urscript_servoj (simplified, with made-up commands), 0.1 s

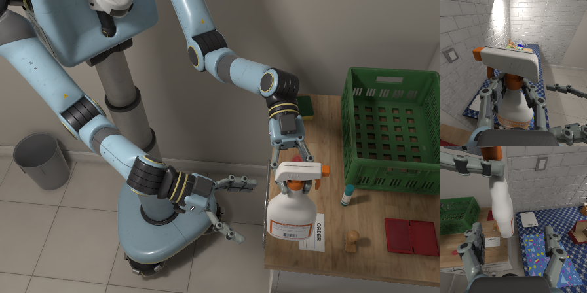R joints 36 -10 75 33 -59 -42, 709 -31 417, 69 60 -41, 65 -76 -1, 104. L joints 43 -9 73 32 -50 -39, 759 46 505, 81 -53 -26, -56 -83 -5, 30. Torso joints 747. Camera 1039 -306 1243, -50 33 -80, 61 79 -5
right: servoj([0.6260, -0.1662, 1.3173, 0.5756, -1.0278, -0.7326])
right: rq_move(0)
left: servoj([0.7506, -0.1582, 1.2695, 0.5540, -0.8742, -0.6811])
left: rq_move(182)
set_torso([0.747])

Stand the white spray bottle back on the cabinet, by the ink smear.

right: servoj([0.5878, -0.1463, 1.4131, 0.5848, -1.0835, -0.7077])
left: servoj([0.6132, -0.1525, 1.5001, 0.3892, -0.8842, -0.5187])
left: rq_move(201)
